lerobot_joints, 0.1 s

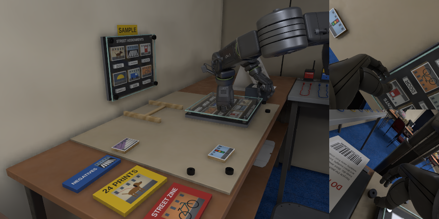R joints 95 40 -124 108 120 -74 -121, 343 -173 57, 0 -1 -100, -100 9 0, 31, tips 13 18 104, 20 61 105, 5 61 105, -9 34 56, -18 33 50. L joints 91 68 -110 118 91 -60 149, 429 207 100, 13 -79 -61, 15 -59 79, 14, tips 13 -26 104, 20 -52 105, 6 -53 106, -8 -34 55, -18 -33 50. Torso joints 724. Base. Camera 133 1096 394, 51 -79 -32, -84 -54 -2
{"right_j1.pos": 94.5, "right_j2.pos": 39.9, "right_j3.pos": -124.4, "right_j4.pos": 107.8, "right_j5.pos": 119.8, "right_j6.pos": -74.4, "right_j7.pos": -120.8, "right_grip.pos": 38, "right_thumb_x.pos": 12.6, "right_thumb_y.pos": 17.7, "right_thumb_z.pos": 104.3, "right_index_x.pos": 19.8, "right_index_y.pos": 60.8, "right_index_z.pos": 105.3, "right_middle_x.pos": 5.5, "right_middle_y.pos": 61.2, "right_middle_z.pos": 105.3, "right_ring_x.pos": -8.7, "right_ring_y.pos": 33.8, "right_ring_z.pos": 55.5, "right_little_x.pos": -18.3, "right_little_y.pos": 32.9, "right_little_z.pos": 50.1, "left_j1.pos": 90.9, "left_j2.pos": 67.8, "left_j3.pos": -110.3, "left_j4.pos": 118.2, "left_j5.pos": 91.2, "left_j6.pos": -60.1, "left_j7.pos": 148.9, "left_grip.pos": 17, "left_thumb_x.pos": 12.8, "left_thumb_y.pos": -25.9, "left_thumb_z.pos": 104.3, "left_index_x.pos": 20.2, "left_index_y.pos": -52.4, "left_index_z.pos": 105.0, "left_middle_x.pos": 5.7, "left_middle_y.pos": -52.7, "left_middle_z.pos": 105.5, "left_ring_x.pos": -8.5, "left_ring_y.pos": -33.9, "left_ring_z.pos": 55.3, "left_little_x.pos": -18.0, "left_little_y.pos": -32.9, "left_little_z.pos": 50.2, "t1.pos": 724.1, "forward.pos": 0.0, "left.pos": 0.0, "turn_left.pos": 0.0}

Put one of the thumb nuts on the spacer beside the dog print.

{"right_j1.pos": 93.6, "right_j2.pos": 39.7, "right_j3.pos": -124.7, "right_j4.pos": 107.1, "right_j5.pos": 119.1, "right_j6.pos": -73.8, "right_j7.pos": -121.1, "right_grip.pos": 38, "right_thumb_x.pos": 12.8, "right_thumb_y.pos": 17.9, "right_thumb_z.pos": 104.3, "right_index_x.pos": 19.7, "right_index_y.pos": 60.9, "right_index_z.pos": 105.3, "right_middle_x.pos": 5.4, "right_middle_y.pos": 60.4, "right_middle_z.pos": 105.3, "right_ring_x.pos": -8.7, "right_ring_y.pos": 33.4, "right_ring_z.pos": 55.0, "right_little_x.pos": -18.1, "right_little_y.pos": 33.0, "right_little_z.pos": 50.2, "left_j1.pos": 90.9, "left_j2.pos": 67.8, "left_j3.pos": -110.2, "left_j4.pos": 118.1, "left_j5.pos": 91.3, "left_j6.pos": -60.1, "left_j7.pos": 148.9, "left_grip.pos": 17, "left_thumb_x.pos": 13.1, "left_thumb_y.pos": -25.6, "left_thumb_z.pos": 104.3, "left_index_x.pos": 20.2, "left_index_y.pos": -52.5, "left_index_z.pos": 105.1, "left_middle_x.pos": 5.5, "left_middle_y.pos": -53.2, "left_middle_z.pos": 105.5, "left_ring_x.pos": -8.5, "left_ring_y.pos": -34.1, "left_ring_z.pos": 54.9, "left_little_x.pos": -17.8, "left_little_y.pos": -33.0, "left_little_z.pos": 50.3, "t1.pos": 724.1, "forward.pos": -0.1, "left.pos": 0.0, "turn_left.pos": 0.0}
